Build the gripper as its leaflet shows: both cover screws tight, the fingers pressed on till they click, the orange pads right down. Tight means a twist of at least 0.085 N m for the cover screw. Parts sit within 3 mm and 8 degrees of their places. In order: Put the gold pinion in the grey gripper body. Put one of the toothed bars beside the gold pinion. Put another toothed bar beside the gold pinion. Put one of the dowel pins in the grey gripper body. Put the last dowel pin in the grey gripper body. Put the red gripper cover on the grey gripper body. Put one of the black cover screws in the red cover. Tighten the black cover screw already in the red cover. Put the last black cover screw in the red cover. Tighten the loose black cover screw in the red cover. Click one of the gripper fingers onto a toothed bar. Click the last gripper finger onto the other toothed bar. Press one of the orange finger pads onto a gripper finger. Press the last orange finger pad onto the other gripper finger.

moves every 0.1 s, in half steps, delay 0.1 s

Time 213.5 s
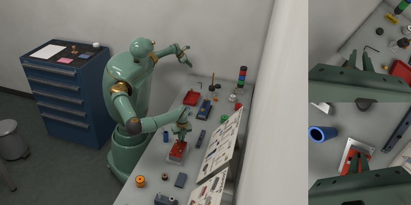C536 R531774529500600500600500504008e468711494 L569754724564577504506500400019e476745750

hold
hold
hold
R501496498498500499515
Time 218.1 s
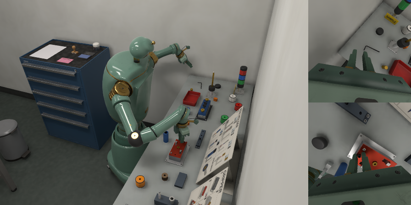C536 R531774529500600500536500407011e468739500 L569754724564577504506500400019e476745750

hold
R498500499500526500500
R500500500500568500500
R501500498500598500500e498482492
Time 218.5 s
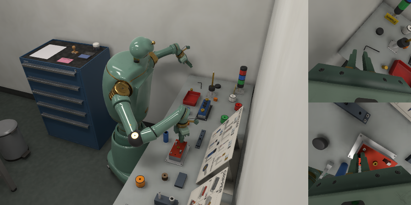C536 R531774529500600500530500405008e468738500 L569754724564577504506500400019e476745750

R501498498500608500500
R499498497499610502500
R499498497499610502500
R499498497497608501500
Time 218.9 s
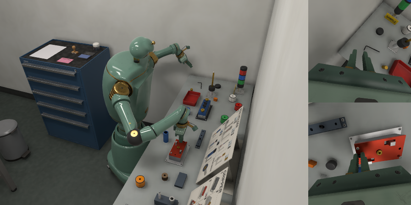C536 R531774529500600501456501410008e467734498 L569754725564577504506500400019e476745750

R499498497497608501500
R499498497499610502500e500482496
R499498497500610500500
R499498497499610502500
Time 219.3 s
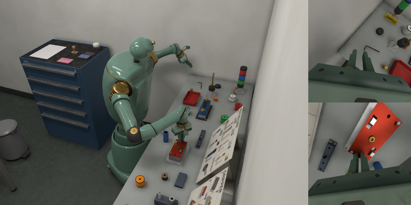C536 R531774529500600500405500469008e467729497 L569754725564577504506500400019e476745750

R499498497499610502500
R499498497499610502500
R499498497499608502500
R499498497499608502500
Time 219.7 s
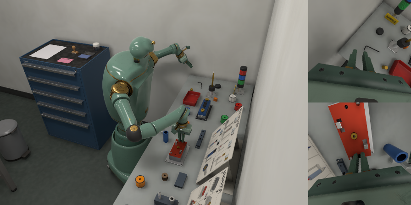C536 R531774529500600500417500556008e467723495 L569754724564577504506500400019e476745750

R499498497500610500500
R499498497500610500500
R499498497499610502500
R499496497499610502500
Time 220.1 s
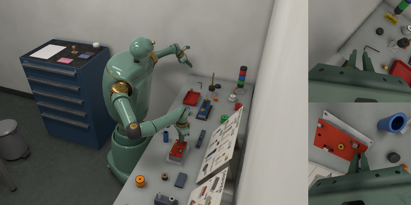C536 R531774529500600500483500599008e467719495 L569754724564577504506500400019e476745750

R499496497500610500500
R499496497500608500500
R499496497500608500500
R499496497499610502500
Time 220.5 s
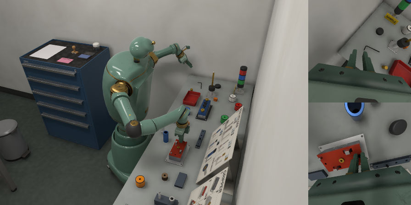C536 R531775529500600501559500581008e467715494 L569754724564577504506500400019e476745750

R501496498499610502500
R501496498498610499500
R501496498498610499500
R501496498500586500500
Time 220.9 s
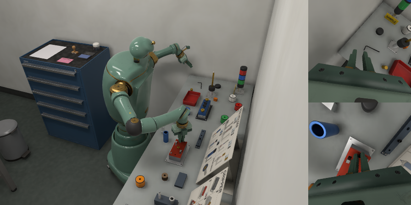C536 R531775529500600500597500523008e468713495 L569754724564577504506500400019e476745750

R501496498500542500500
hold
hold
R501496498498500499515
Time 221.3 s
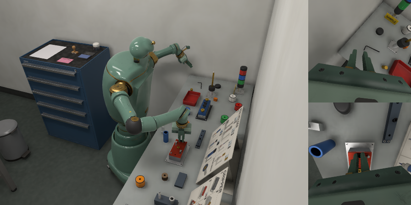C536 R531775529500600500599500484008e468711495 L569754724564577504506500400019e476745750

R501496498498500499505
hold
hold
R500498500
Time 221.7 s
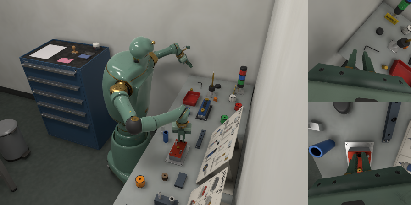C536 R531774529500600500599500483013e468711495 L569754724564577504506500400019e476745750

R500492500
R498486499500492500500
R498488499500454500500e498510499
R499494502500414500500
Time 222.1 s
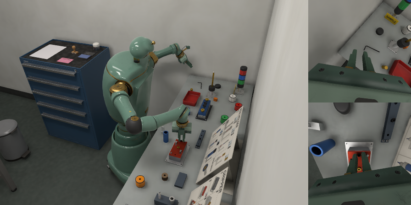C536 R531773529500600500599500486013e468710495 L569754724564577504506500400019e476745750

R499500502500394500500
R500500500500392500500
R498500499500390500500
R497500501500390500500
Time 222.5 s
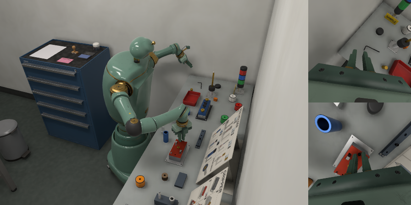C536 R531772529500600500579500561013e467715494 L569754724564577504506500400019e476745750

R499500502500392500500
R500500500500392500500
R500498500500390500500
R500498500500390500500
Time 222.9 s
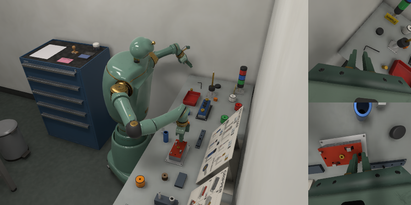C536 R531772529500600500521500598013e467718495 L569754724564577504506500400019e476745750

R499500502500390500500
R497500501500390500500
R498500499501392498500
R500500500501392498500
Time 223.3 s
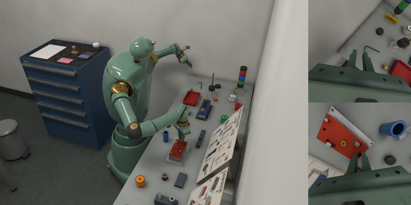C536 R531772529500600500435500576013e467722495 L569754724564577504506500400019e476745750

R500500500498390499500
R499500502498390499500
R499500502500392500500e500526507
R500500500500392500500
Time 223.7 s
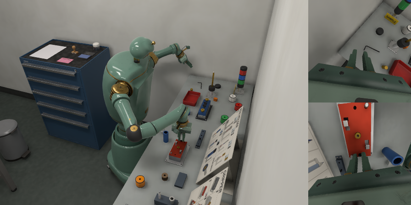C536 R531772529500600500401500516013e467725496 L569754724564577504506500400019e476745750

R498500499501390498500
R497500501501390498500
R499500502500390500500
R500498500498392499500
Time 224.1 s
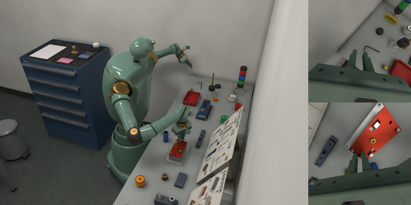C536 R531772529500600500427500432013e468732498 L569754724564577504506500400019e476745750

R500498500499392497500e503530511
R497500501501390498500
R499502502500390500500
R500502500500398500500
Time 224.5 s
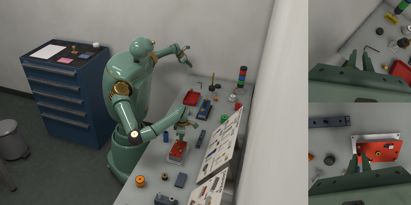C536 R531772529500600500488500401013e468736499 L569754724564577504506500400019e476745750

R500508500500436500500
R498514499
R498512499
R500504500500500500500
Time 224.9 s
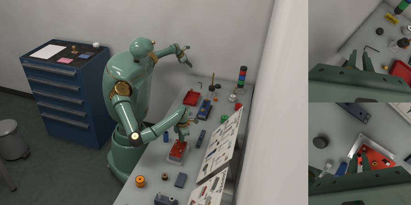C536 R531774529500600500536500407013e468741501 L569754724564577504506500400019e476745750

hold
R499498502500500500487
hold
hold
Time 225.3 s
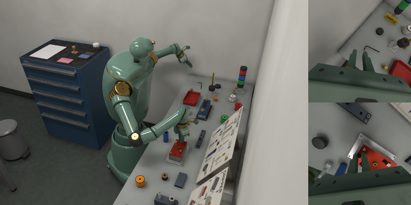C536 R531774529500600500537500407009e468741501 L569754724564577504506500400019e476745750

hold
R498498499500508500500
R498498499500546500500e499494497
R498498499499586502500
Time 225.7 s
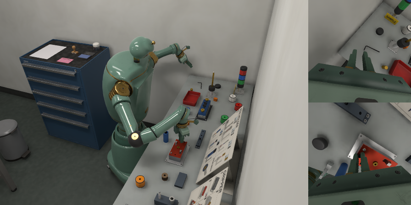C536 R531774529500600500531500405008e468741501 L569754724564577504506500400019e476745750

R499498497499604502500
R499498497499608502500
R499498497499610502500
R499498497497610501500e501478491
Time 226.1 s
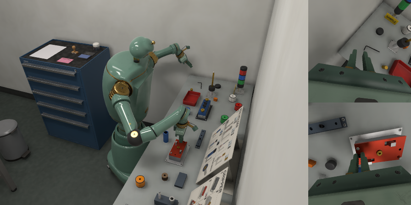C536 R531775529500600501457501410008e467736499 L569754725564577504506500400019e476745750

R499498497497610501500
R499498497499610502500
R499498497500610500500
R499498497499610502500
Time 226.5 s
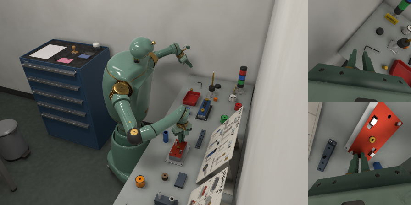C536 R531775529500600500405500468008e467731497 L569754725564577504506500400019e476745750

R499498497499610502500
R499496497499610502500
R499496497499610502500
R499496497499610502500e501484498
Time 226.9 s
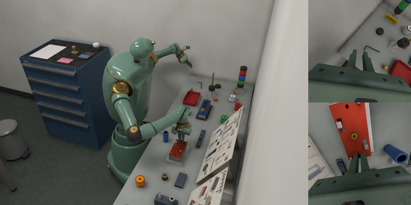C536 R531775529500600500416500555008e467725496 L569754724564577504506500400019e476745750

R499496497500610500500
R499496497498610499500
R499496497499610502500
R499496497499610502500
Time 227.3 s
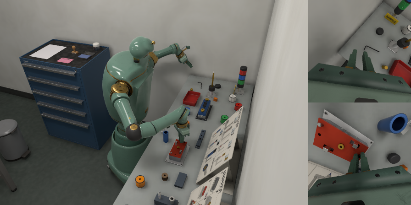C536 R531775529500600500482500598008e467722495 L569754724564577504506500400019e476745750

R499496497500610500500
R499496497500610500500
R499496497500610500500
R499496497499610502500
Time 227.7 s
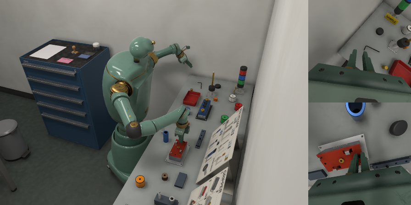C536 R531775529500600500550500587008e467719495 L569754724564577504506500400019e476745750

R499496497499612502500
R501496498500612500500
R501496498498610499500
R501496498498602499500
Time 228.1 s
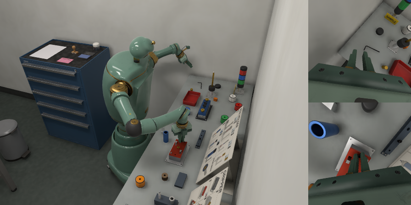C536 R531775529500600500599500514008e468714495 L569753724564577504506500400019e476745750

R501496498500564500500
R501496498500524500500
hold
hold
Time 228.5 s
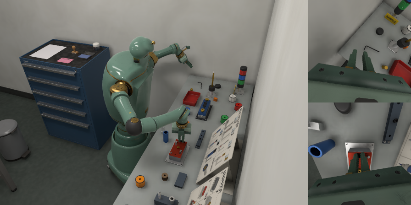C536 R531775529500600500599500485008e468713495 L569754724564577504506500400019e476745750

R501496498498500499514
R501496498498500499505
R501496498
R501488498
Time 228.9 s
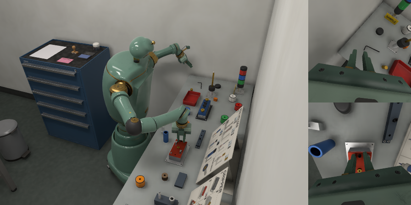C536 R531775529500600500599500485022e468712495 L569753724564577504506500400019e476745750

R501480498500492500500
R503482499501454498500
R502492501501414498500
R500500500498394499500
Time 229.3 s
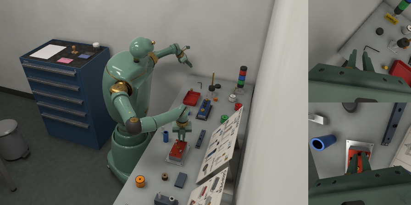C536 R531772529500600500599500517013e468713494 L569754724564577504506500400019e476745750

R500500500498392499500
R499500502500390500500
R497500501500390500500
R498500499500390500500e499526502
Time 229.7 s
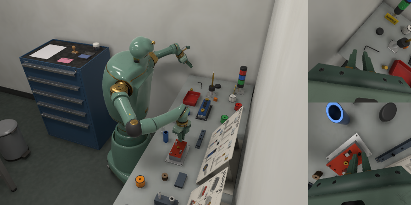C536 R531772529500600500556500583013e467716495 L569754724564577504506500400019e476745750

R500498500500392500500
R500500500500392500500
R500500500500390500500
R499500502500390500500
